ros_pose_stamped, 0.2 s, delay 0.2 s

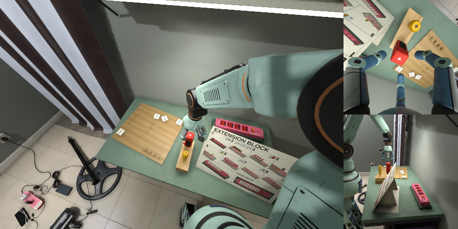R 353 226 258, 1 0 -100, 2 100 0, 70, tips 0 -44 147, 37 21 146, -37 21 146. Base. Camera 39 231 804, 58 17 -79, 29 -96 0
pose: {position: {x: 0.3534, y: 0.2257, z: 0.2577}, orientation: {x: 0.009, y: 1.000, z: 0.002, w: 0.005}}
gripper: {position: 0.0702}
thumb: {thumb_x: 0.0000, thumb_y: -0.0435, thumb_z: 0.1467}
index: {index_x: 0.0372, index_y: 0.0215, index_z: 0.1463}
middle: {middle_x: -0.0369, middle_y: 0.0215, middle_z: 0.1462}
base: {forward: 0.0000, left: 0.0000, turn_left: 0.000}

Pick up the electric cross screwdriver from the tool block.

pose: {position: {x: 0.3589, y: 0.2257, z: 0.2187}, orientation: {x: 0.009, y: 1.000, z: 0.002, w: 0.005}}
gripper: {position: 0.0704}
index: {index_x: 0.0375, index_y: 0.0217, index_z: 0.1464}
middle: {middle_x: -0.0372, middle_y: 0.0217, middle_z: 0.1462}
